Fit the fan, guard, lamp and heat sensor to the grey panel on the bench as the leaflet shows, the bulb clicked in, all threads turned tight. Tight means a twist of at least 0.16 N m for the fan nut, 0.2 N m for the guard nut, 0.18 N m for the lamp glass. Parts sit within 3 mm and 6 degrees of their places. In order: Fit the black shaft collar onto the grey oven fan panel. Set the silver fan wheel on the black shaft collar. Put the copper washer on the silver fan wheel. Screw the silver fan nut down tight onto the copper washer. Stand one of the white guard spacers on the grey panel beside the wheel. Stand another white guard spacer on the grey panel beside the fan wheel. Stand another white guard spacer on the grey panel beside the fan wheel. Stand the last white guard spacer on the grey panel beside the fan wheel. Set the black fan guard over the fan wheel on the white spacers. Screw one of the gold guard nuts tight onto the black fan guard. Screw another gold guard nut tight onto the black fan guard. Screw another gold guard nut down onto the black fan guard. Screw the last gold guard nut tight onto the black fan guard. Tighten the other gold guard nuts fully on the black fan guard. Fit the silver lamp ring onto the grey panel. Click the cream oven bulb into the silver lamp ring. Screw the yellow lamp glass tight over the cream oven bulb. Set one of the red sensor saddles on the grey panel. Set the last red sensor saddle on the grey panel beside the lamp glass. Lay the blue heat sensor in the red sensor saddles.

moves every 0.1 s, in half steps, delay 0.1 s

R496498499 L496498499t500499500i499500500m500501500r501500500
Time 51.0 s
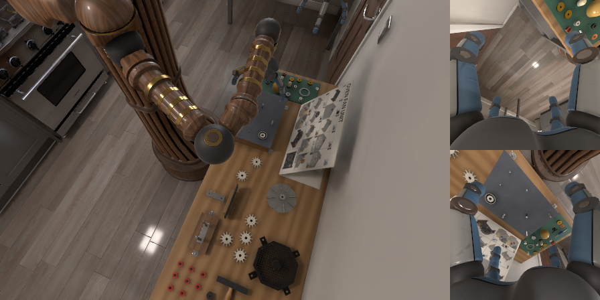C566 R539703413500600500538500592195t500390679i609500679m500609679r391500679e495642318 L622698521500600500462500408195t500610679i610500679m500390679r390500679e546602588

L496496499t500494500i494500500m500506500r506500500
L496494499t500488500i488500500m500512500r512500500
Lt500489500i488500500m500512500r512500500
Lt500491500i489500500m500511500r511500500
Lt500494500i489500500m500511500r511500500
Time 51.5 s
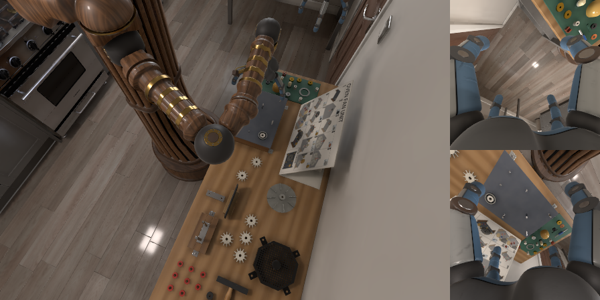C566 R538703413500600500538500592195t500390679i609500679m500609679r391500679e495642318 L622698521500600500462500408178t500599679i599500679m500401679r401500679e546602588

Lt500495500i489500500m500511500r511500500
Lt500495500i489500500m500511500r511500500
Lt500493500i489500500m500511500r511500500
Lt500492500i489500500m500511500r511500500
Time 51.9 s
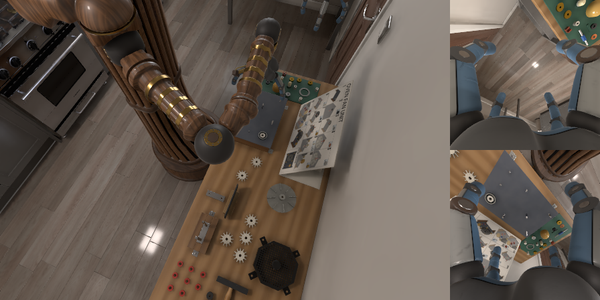C566 R538703413500600500538500592195t500390679i609500679m500609679r391500679e495642318 L622698521500600500462500408156t500591679i585500679m500415679r415500679e546602588

L494494498t500491500i488500500m500512500r512500500
Lt500491500i488500500m500512500r512500500
Lt500491500i488500500m500512500r512500500
Lt500491500i488500500m500512500r512500500
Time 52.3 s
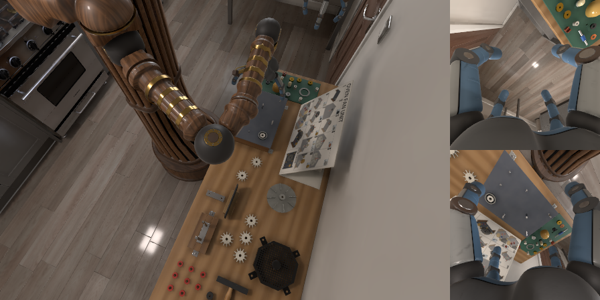C566 R538703413500600500538500592195t500390679i609500679m500609679r391500679e495642318 L622697521500600500462500408134t500581679i573500679m500427679r427500679e545602588

Lt500491500i488500500m500512500r512500500
Lt500491500i488500500m500512500r512500500
Lt500489500i488500500m500512500r512500500
Lt500488500i488500500m500512500r512500500
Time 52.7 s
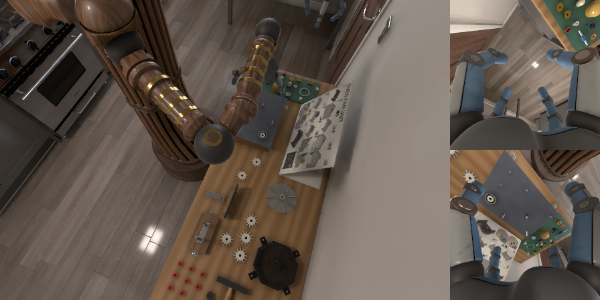C566 R538703413500600500538500592195t500390679i609500679m500609679r391500679e495642318 L622697521500600500462500408109t500570679i559500679m500441679r441500679e545602588

Lt500488500i487500500m500513500r513500500 B499494502
Lt500487500i487500500m500513500r513500500 B498483507
Lt500487500i487500500m500513500r513500500 B496469513
Lt500487500i487500500m500513500r513500500 B494457517
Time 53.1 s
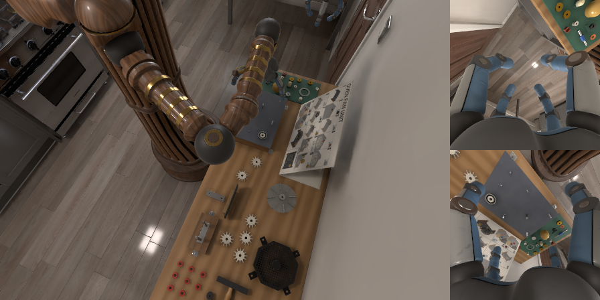C566 R538703412499600499537501593195t500390679i609500679m500609679r391500679e495642316 L620698521499600500463499407080t500555679i544500679m500456679r456500679e543602586

Lt500487500i487500500m500513500r513500500 B493448520
Lt500487499i487500499m500513499r513500499 B493442523
Lt500487499i493500499m500507499r507500499 B493439525
Lt500487499i494500499m500506499r506500499 B493439525
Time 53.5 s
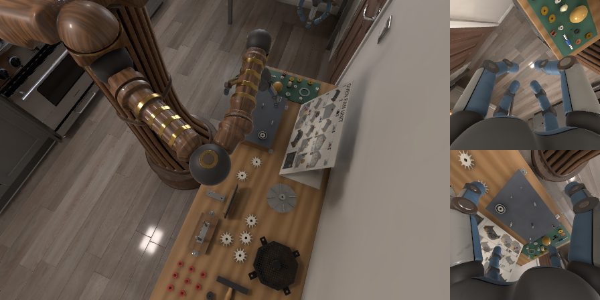C566 R529703398500600500532500595195t500390679i609500679m500609679r391500679e493642301 L605697511500600500468500405049t500539679i529500679m500471679r471500679e525601574

Lt500491500i499500500m500501500r501500500 B493442524
R499500502 Lt500495497i487500495m500513495r513500495 B494449521
Lt500500501i499500500m500501500r501500500 B495458518
Lt500499500i498500499m500502499r502500499 B496469513
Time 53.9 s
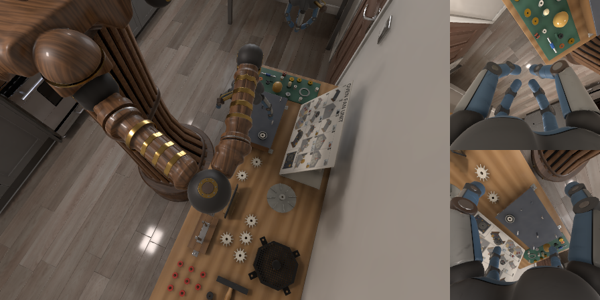C566 R522703384500600500525500597195t500390679i609500679m500609679r391500679e493642285 L589697502500600500475500403030t500526678i523500678m500477678r477500678e504602558

Lt500488495i487500492m500513492r513500492 B497481508
Lt500499501i503500502m500497502r497500502
Lt500498499i497500499m500503499r503500499
Lt500507503i510500505m500490505r490500505
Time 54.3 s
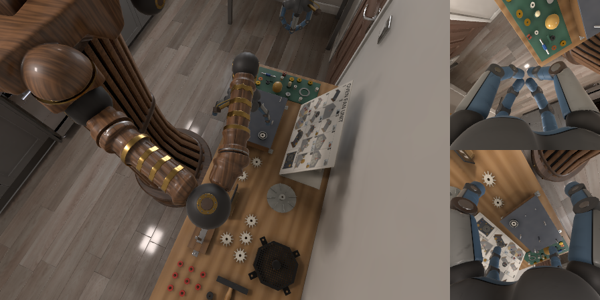C566 R520703378500600500522500598195t500390679i609500679m500609679r391500679e493642278 L584697498500600500478500403017t500521677i516500675m500484675r484500675e497602552

Lt500501502
Lt500501502
hold
Li501500501m500499501r499500501
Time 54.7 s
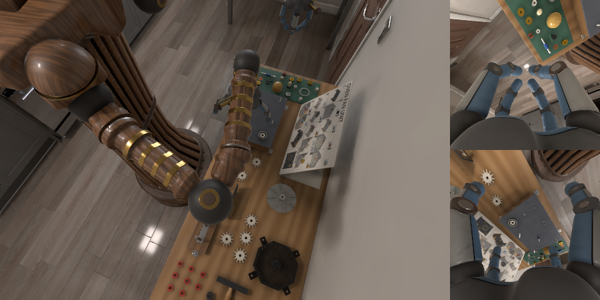C566 R520703379500600500522500598195t500390679i609500679m500609679r391500679e493642278 L584697499500600500478500402027t500524679i523500678m500477678r477500678e497602553

hold
hold
hold
Ri501500500r499500500
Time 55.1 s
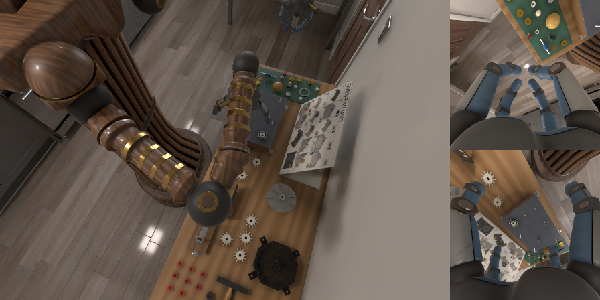C566 R520703379500600500522500598195t500390679i609500679m500609679r391500679e493642278 L584697499500600500478500403028t500524679i524500679m500476679r476500679e497602553

Ri508500497r492500497
Ri517500492r483500492
Ri523500488r477500488
Ri528500483r472500483
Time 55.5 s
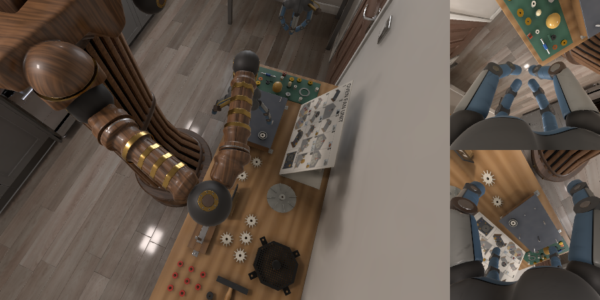C566 R520703379500600500522500598195t500390679i616500676m500609679r384500676e493642278 L584697499500600500478500402028t500524679i524500679m500476679r476500679e497602553

hold
Ri513500490r487500490
hold
hold
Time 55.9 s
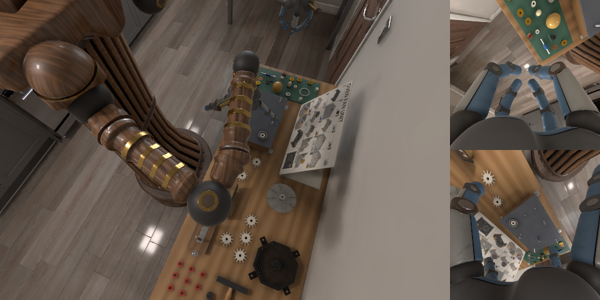C566 R520703379500600500522500598195t500390679i643500660m500609679r357500660e493642278 L584697499500600500478500403028t500524679i524500679m500476679r476500679e497602553

Lt500501500i502500501m500498500r498500501
Lt500517505i522500507m500483505r478500507
Lt500546508i569500506m500454508r432500506
Lt500564504i594500494m500429503r406500494
Lt500565495i590500480m500430495r410500480
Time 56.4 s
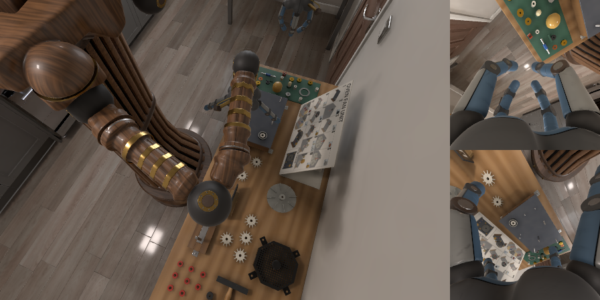C566 R520703379500600500522500598195t500390679i645500658m500609679r355500658e493642278 L584697499500600500478500403084t500553686i562500688m500450686r438500688e497602553

Lt500545492i558500476r442500476
Li529500483r471500483
Li512500491r486500490
Li511500491r489500491
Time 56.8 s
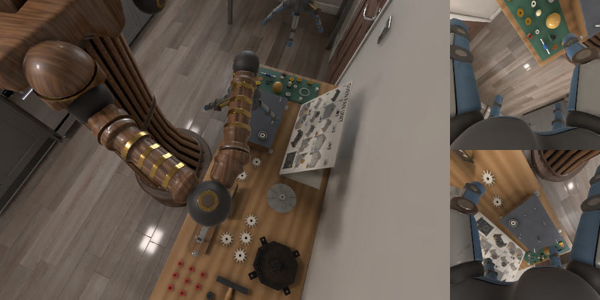C566 R520703379500600500522500598195t500390679i645500658m500609679r355500658e493642278 L584697499500600500478500403195t500609680i637500665m500392680r363500665e497602553

hold
R500498489t500505500m500496500 L495496496t500490500m500504500
R503494469t500510500m500490500 L491496490t500487500m500510500
R508488443t500512500m500488500 L485496484m500511500
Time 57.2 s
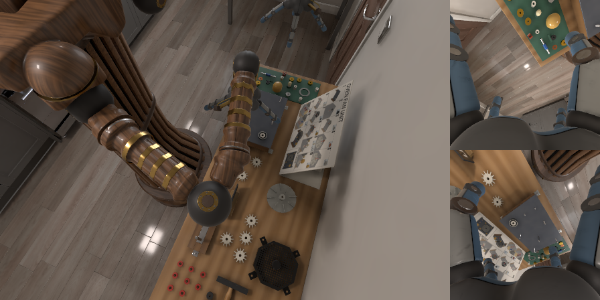C566 R520703377500600500522500598194t500393679i645500658m500607679r355500658e491642276 L584697499500600500478500402192t500605680i646500658m500393679r355500658e497601553

R514482416t500510500m500489500 L481494476t500492499m500511499
R519480398t500507500m500489500e436490436 L476494472t500495499m500511499
R520478390t500505500m500489500e433484439 L471494468t500495500m500511500
R520478388t500505500m500489500 L470494465t500495500m500512500
